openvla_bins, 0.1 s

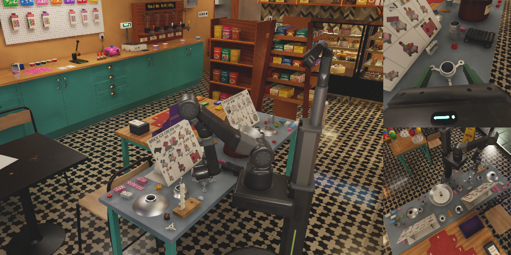R 71 271 1848, 10 19 98, 99 5 -11, 80. Base. Camera 1093, 0 -91 -41

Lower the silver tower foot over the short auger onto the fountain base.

129 132 137 129 128 128 186 128 128 128
